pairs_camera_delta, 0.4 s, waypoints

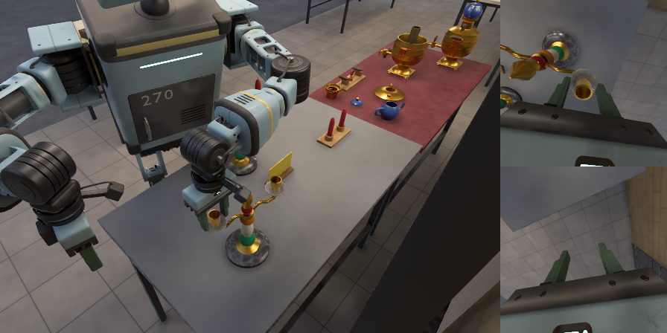R -307 164 594, 0 74 67, 62 53 -58, 54. L -84 121 732, 1 73 68, -71 48 -51, 49. Base. Camera 1565, 0 -73 -68

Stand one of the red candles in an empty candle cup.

R: position x=+0 y=+0 z=+0 rotation rx=+0.0 ry=+0.0 rz=+0.1 | L: position x=+7 y=-37 z=-18 grip=-8 | base forward=+0 left=+0 turn_left=+0.0
